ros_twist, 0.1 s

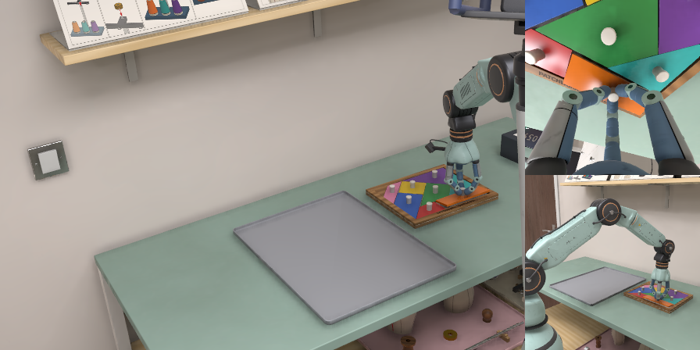R 531 -218 43, -9 0 -100, -8 -100 0, 9, tips 0 -12 146, 12 6 146, -10 6 146. Base. Camera -688 1005 965, 80 -40 -45, -49 -87 -9

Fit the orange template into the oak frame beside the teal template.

twist: {linear: {x: 0.010, y: -0.002, z: -0.008}, angular: {x: 0.00, y: 0.00, z: 0.00}}
gripper: {position: 0.000}
thumb: {thumb_x: 0.000, thumb_y: 0.000, thumb_z: 0.000}
index: {index_x: 0.000, index_y: 0.000, index_z: 0.000}
middle: {middle_x: 0.000, middle_y: 0.000, middle_z: 0.000}
cmd_vel: {linear: {x: 0.000, y: 0.000}, angular: {z: 0.00}}
